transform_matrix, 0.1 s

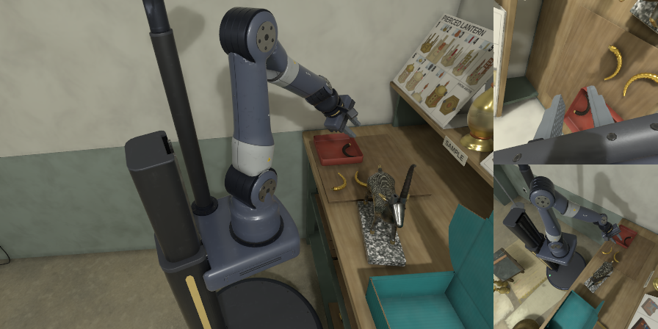R 478 117 250, 65 -3 -76, -69 -44 -58, 33. Base. Camera -132 -596 792, 24 77 -59, 93 -37 -10
matrix: 0.315 -0.690 0.651 0.478 -0.900 -0.435 -0.026 0.117 0.301 -0.578 -0.758 0.250; gripper: 0.033
base: 0.000 0.000 0.000

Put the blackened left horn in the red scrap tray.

matrix: 0.072 -0.757 0.650 0.456 -0.984 -0.159 -0.076 0.076 0.161 -0.634 -0.756 0.271
